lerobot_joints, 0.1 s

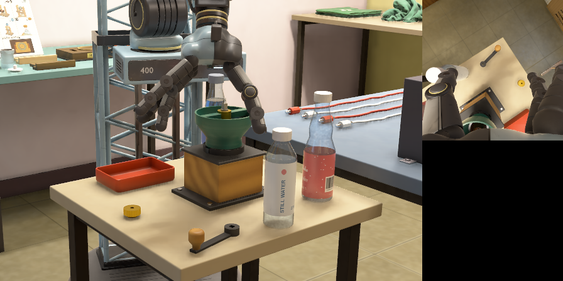R joints -14 34 -23 100 17 22 88, 854 -76 1013, 44 -13 -89, -26 -97 2, 152, tips 0 -89 177, 30 125 157, 0 89 178, -30 124 157. Torso joints 494. Camera 2004 -420 1318, -92 28 -27, 28 96 1
{"j1.pos": -13.6, "j2.pos": 33.8, "j3.pos": -22.9, "j4.pos": 99.9, "j5.pos": 16.6, "j6.pos": 22.1, "j7.pos": 88.1, "grip.pos": 100, "thumb_x.pos": 0.0, "thumb_y.pos": -89.1, "thumb_z.pos": 176.6, "index_x.pos": 30.3, "index_y.pos": 124.7, "index_z.pos": 156.8, "middle_x.pos": 0.0, "middle_y.pos": 89.3, "middle_z.pos": 178.1, "ring_x.pos": -30.3, "ring_y.pos": 124.4, "ring_z.pos": 156.8, "t1.pos": 493.8}

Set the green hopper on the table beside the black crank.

{"j1.pos": -14.0, "j2.pos": 30.0, "j3.pos": -21.8, "j4.pos": 104.5, "j5.pos": 15.9, "j6.pos": 20.7, "j7.pos": 85.5, "grip.pos": 100, "thumb_x.pos": 0.0, "thumb_y.pos": -91.4, "thumb_z.pos": 176.1, "index_x.pos": 30.3, "index_y.pos": 125.7, "index_z.pos": 156.7, "middle_x.pos": 0.0, "middle_y.pos": 88.8, "middle_z.pos": 178.4, "ring_x.pos": -30.3, "ring_y.pos": 124.1, "ring_z.pos": 157.5, "t1.pos": 493.8}
